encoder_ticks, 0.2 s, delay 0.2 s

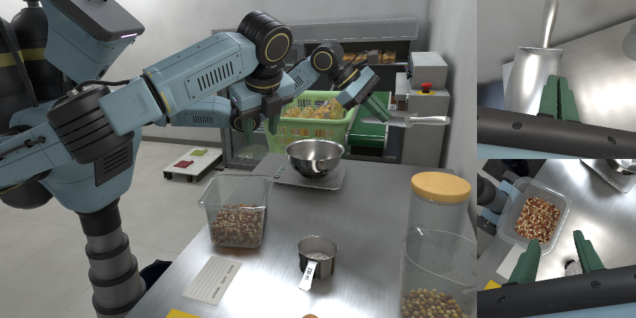R joints 109 7 -84 53 -56 98 -84, 489 23 271, -20 37 -90, 68 72 15, 46. L joints 79 21 -28 58 30 -84 158, 718 307 237, 70 3 -71, -36 -84 -39, 2. Torso joints 263. Camera 726 -614 498, -38 84 -38, 92 39 -7
3292,2124,1097,2648,1415,3165,1090,46,2948,2283,1733,2709,2389,1087,3850,2,263

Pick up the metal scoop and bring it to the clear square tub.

3277,2152,1113,2586,1457,3138,1193,46,2855,2337,1761,2963,2518,1019,3810,0,264
